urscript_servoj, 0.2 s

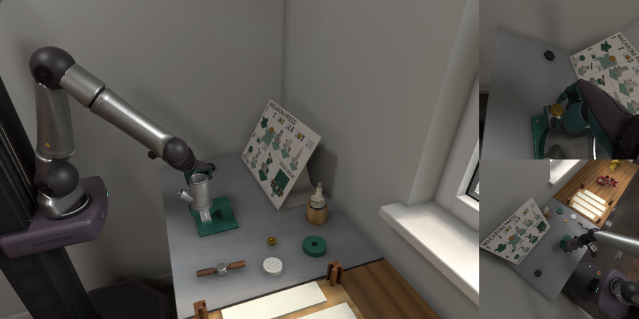R joints 27 21 11 114 49 43 -107, 471 -14 102, 0 0 -100, 60 80 0, 18, tips 13 24 124, 16 70 126, 6 45 69, -9 41 63, -22 40 57. Torso joints 613. Base. Camera 403 -882 700, 22 84 -50, 96 -28 -5
servoj([0.4700, 0.3643, 0.1840, 1.9949, 0.8565, 0.7475, -1.8729])
rq_move(206)
set_thumb([0.013, 0.024, 0.124])
set_index([0.016, 0.070, 0.126])
set_middle([0.006, 0.045, 0.069])
set_ring([-0.009, 0.041, 0.063])
set_little([-0.022, 0.040, 0.057])
set_torso([0.613])
set_base([0.000, 0.000, 0.0000])

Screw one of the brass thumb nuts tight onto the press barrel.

rq_move(224)
set_thumb([-0.002, 0.030, 0.124])
set_index([0.030, 0.064, 0.126])
set_ring([-0.009, 0.041, 0.062])
set_little([-0.021, 0.040, 0.056])
set_base([0.000, 0.000, 0.0001])
